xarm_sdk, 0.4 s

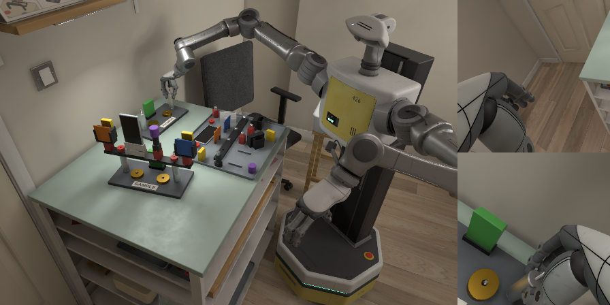R 547 -724 96, 0 1 -100, 51 -86 -1, 17, tips 16 33 134, 26 66 135, 6 67 134, -11 44 65. L 603 338 233, 0 0 -100, -100 0 0, 104, tips 9 10 133, 25 -112 135, 6 -113 135, -11 -113 131. Base. Camera 1044 700 872, -40 -68 -61, -86 51 0
right.set_servo_cartesian([547.4, -724.0, 96.3, -179.6, -0.6, 30.7])
right.set_gripper_position(138)
right.move_thumb(15.8, 33.4, 133.5)
right.move_index(26.2, 66.4, 135.3)
right.move_middle(6.3, 66.6, 134.5)
right.move_ring(-11.2, 44.0, 64.9)
left.set_servo_cartesian([603.4, 338.5, 233.1, 179.9, 0.1, -90.0])
left.set_gripper_position(850)
left.move_thumb(8.8, 9.9, 133.1)
left.move_index(24.9, -112.4, 134.9)
left.move_middle(6.5, -112.6, 135.3)
left.move_ring(-11.3, -113.2, 131.3)
base.move(0.0, 0.0, 0.0)

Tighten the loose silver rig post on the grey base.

right.set_servo_cartesian([549.1, -724.4, 96.9, -180.1, 0.1, -19.5])
right.set_gripper_position(21)
right.move_thumb(15.6, 48.5, 129.6)
right.move_index(23.9, 58.0, 133.1)
right.move_middle(6.7, 59.4, 132.5)
right.move_ring(-11.2, 45.5, 60.9)
left.set_servo_cartesian([603.7, 338.4, 233.0, 179.9, 0.1, -90.0])
